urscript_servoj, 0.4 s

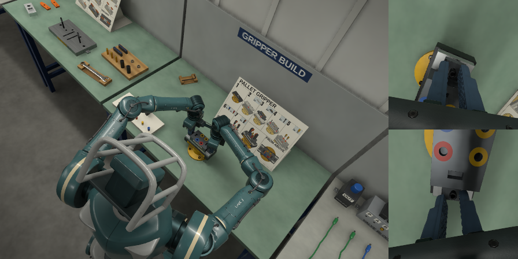R joints 90 24 -93 79 91 -87 -39, 531 -105 111, 0 0 -100, 100 6 0, 18. L joints 101 3 -117 55 -65 76 128, 573 31 111, 0 0 -100, 99 -13 0, 15. Torso joints 461. Base. Camera -185 -212 1253, 55 17 -82, 44 -89 11
servoj([1.5659, 0.4232, -1.6163, 1.3728, 1.5805, -1.5234, -0.6824]) # right
rq_move(214) # right
servoj([1.7629, 0.0530, -2.0466, 0.9563, -1.1335, 1.3213, 2.2408]) # left
rq_move(221) # left
set_torso([0.461])
set_base([0.000, 0.000, 0.0000])

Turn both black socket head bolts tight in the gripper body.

servoj([1.5662, 0.4242, -1.6159, 1.3739, 1.5799, -1.5231, -0.6802]) # right
servoj([1.7687, 0.0534, -2.0631, 0.9620, -1.1195, 1.3098, 2.4280]) # left
set_base([0.000, 0.000, -0.0001])
